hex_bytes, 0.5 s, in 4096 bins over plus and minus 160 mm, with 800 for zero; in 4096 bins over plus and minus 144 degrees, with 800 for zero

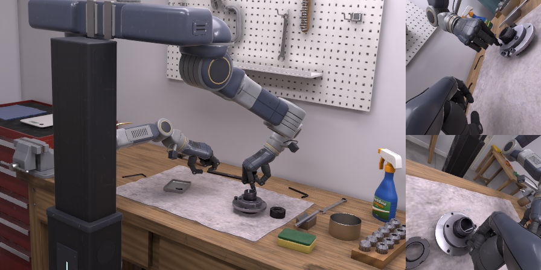R 197 615 1633, 0 100 0, -96 0 -27, 0, tips 21 44 80, 17 47 124, 6 44 74, -10 40 66, -22 39 60. L 39 605 1758, 24 91 34, -96 27 -4, 8, tips 17 -30 106, 18 -64 108, 7 -43 74, -10 -40 66, -21 -39 60. Base. Camera 677, 1 26 97, 100 -4 0

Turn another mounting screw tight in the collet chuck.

8418348597FF8079B3FFF8008008008008008008008008008008008008008008007F880C7FF800800800E91800800800800800800800800800800800800800800800800800800
